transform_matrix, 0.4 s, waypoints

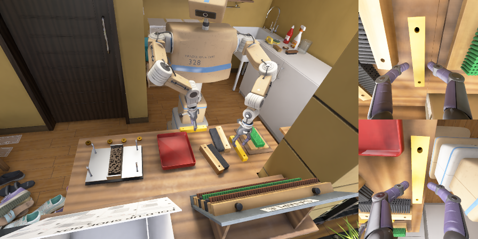R 289 -72 849, -2 20 -98, -100 0 2, 40, tips 0 -28 146, 0 28 147. L 484 164 849, 10 0 -100, -5 100 -1, 40, tips 0 29 146, 0 -28 146. Base. Camera 1096 -415 1689, -71 21 -68, 21 97 8
right matrix: -0.004 -1.000 -0.022 0.289 -0.979 -0.001 0.202 -0.072 -0.202 0.022 -0.979 0.849; gripper: 0.040; thumb: 0.000 -0.028 0.146; index: 0.000 0.028 0.147
left matrix: -0.994 -0.050 0.096 0.484 -0.051 0.999 -0.004 0.164 -0.096 -0.009 -0.995 0.849; gripper: 0.040; thumb: 0.000 0.029 0.146; index: 0.000 -0.028 0.146
base: 0.000 0.000 0.000

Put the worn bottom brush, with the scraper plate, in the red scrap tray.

right matrix: -0.003 -1.000 -0.024 0.289 -0.980 -0.002 0.201 -0.072 -0.201 0.024 -0.979 0.858; thumb: 0.000 -0.029 0.146
left matrix: -0.994 -0.050 0.094 0.483 -0.051 0.999 -0.004 0.165 -0.094 -0.008 -0.996 0.859
